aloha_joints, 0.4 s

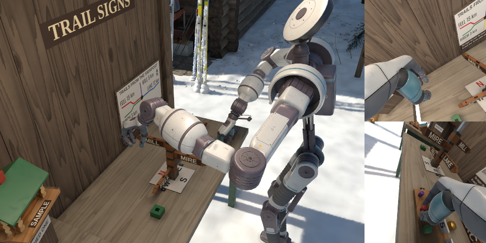R joints 67 52 -105 123 26 -36 36, 410 -63 43, 0 0 -100, 51 86 0, 7, tips 22 38 153, 24 76 155, 9 54 93. L joints 37 81 -16 105 72 -66 20, 628 561 424, 0 0 -100, -100 -1 0, 26, tips 21 -35 153, 30 -81 155, 6 -81 154. Torso joints 552. Base. Camera -112 1559 1347, 38 -74 -56, -90 -43 -3
[0.637, 1.406, -0.284, 1.837, 1.259, -1.158, 0.346, 0.22, 0.021, -0.035, 0.153, 0.030, -0.081, 0.155, 0.006, -0.081, 0.154, 1.177, 0.915, -1.828, 2.142, 0.457, -0.632, 0.622, 0.06, 0.022, 0.038, 0.153, 0.024, 0.076, 0.155, 0.009, 0.054, 0.093, 0.552, 0.000, 0.000, 0.000]

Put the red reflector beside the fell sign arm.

[0.637, 1.406, -0.284, 1.837, 1.259, -1.158, 0.346, 0.22, 0.021, -0.035, 0.153, 0.030, -0.081, 0.155, 0.006, -0.081, 0.154, 1.177, 0.915, -1.828, 2.142, 0.457, -0.632, 0.622, 0.02, 0.021, 0.041, 0.153, 0.024, 0.071, 0.154, 0.009, 0.054, 0.092, 0.552, 0.000, 0.000, 0.000]
